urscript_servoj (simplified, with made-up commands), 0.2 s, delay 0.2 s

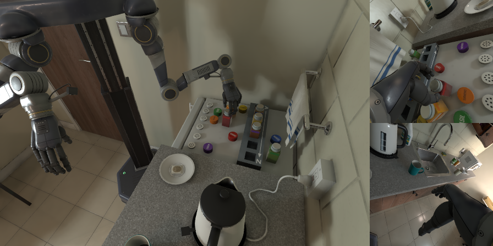R joints 52 63 -78 127 40 -97 58, 425 -159 302, 0 0 -100, 100 0 0, 96, tips 15 -12 123, 21 106 124, 4 106 125, -13 107 122, -28 104 102. L joints 69 14 14 91 34 -99 -77, 246 529 113, 0 0 -100, -100 0 0, 49, tips 15 -15 124, 24 -79 125, 6 -78 125, -10 -40 66, -21 -39 60. Torso joints 749. Base. Camera 910 113 791, -68 18 -71, 32 94 -7
right: servoj([0.9136, 1.1027, -1.3689, 2.2137, 0.6904, -1.6981, 1.0206])
right: rq_move(0)
right: set_thumb([0.015, -0.012, 0.123])
right: set_index([0.021, 0.106, 0.124])
right: set_middle([0.004, 0.106, 0.125])
right: set_ring([-0.013, 0.107, 0.122])
right: set_little([-0.028, 0.104, 0.102])
left: servoj([1.2129, 0.2527, 0.2528, 1.5839, 0.5895, -1.7220, -1.3390])
left: rq_move(125)
left: set_thumb([0.015, -0.015, 0.124])
left: set_index([0.024, -0.079, 0.125])
left: set_middle([0.006, -0.078, 0.125])
left: set_ring([-0.010, -0.040, 0.066])
left: set_little([-0.021, -0.039, 0.060])
set_torso([0.749])
set_base([0.000, 0.000, 0.0000])

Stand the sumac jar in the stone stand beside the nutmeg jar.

right: servoj([0.9124, 1.1030, -1.3687, 2.2132, 0.6903, -1.6984, 1.0211])
left: servoj([1.2115, 0.2359, 0.2549, 1.5417, 0.5897, -1.6724, -1.3780])
left: rq_move(164)
left: set_thumb([0.015, -0.022, 0.124])
left: set_index([0.024, -0.071, 0.125])
left: set_middle([0.006, -0.069, 0.125])
set_base([0.000, 0.000, -0.0003])
